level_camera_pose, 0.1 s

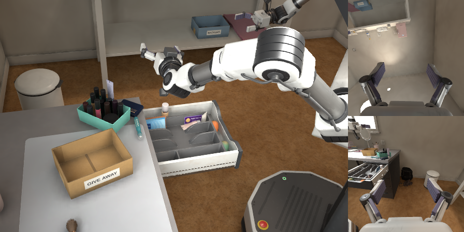R 344 744 1511, -93 7 -37, -37 -7 93, 96. L -18 589 999, -27 7 96, -95 -19 -25, 96. Camera 1004, 3 66 75, 100 -5 0
R586686628407507463463493593096 L496647500473507596405481475096

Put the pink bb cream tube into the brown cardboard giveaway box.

hold
